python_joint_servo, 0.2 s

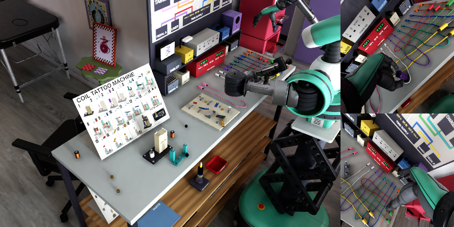R joints 77 60 -32 113 74 -102 31, 470 -262 1198, 0 0 -100, 99 17 0, 96, tips 15 -12 123, 21 106 124, 4 106 125, -13 107 122, -28 104 102. L joints 88 17 -96 124 41 -89 93, 357 -86 948, 3 -1 -100, -96 26 -4, 22, tips 15 -21 124, 15 -72 125, 7 -44 74, -10 -40 66, -21 -39 59. Torso joints 277. Base. Camera -204 1332 1950, 50 -58 -65, -76 -65 0
right.servo_j([1.344, 1.041, -0.563, 1.967, 1.299, -1.775, 0.535])
right.gripper.move(0.096)
right.move_thumb(0.015, -0.012, 0.123)
right.move_index(0.021, 0.106, 0.124)
right.move_middle(0.004, 0.106, 0.125)
right.move_ring(-0.013, 0.107, 0.122)
right.move_little(-0.028, 0.104, 0.102)
left.servo_j([1.541, 0.301, -1.671, 2.159, 0.719, -1.553, 1.628])
left.gripper.move(0.022)
left.move_thumb(0.015, -0.021, 0.124)
left.move_index(0.015, -0.072, 0.125)
left.move_middle(0.007, -0.044, 0.074)
left.move_ring(-0.010, -0.040, 0.066)
left.move_little(-0.021, -0.039, 0.059)
torso.move(0.277)
base.move(0.000, 0.000, 0.000)

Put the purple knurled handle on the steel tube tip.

left.servo_j([1.539, 0.299, -1.673, 2.157, 0.714, -1.552, 1.630])
left.gripper.move(0.021)
left.move_thumb(0.015, -0.023, 0.124)
left.move_index(0.015, -0.071, 0.125)
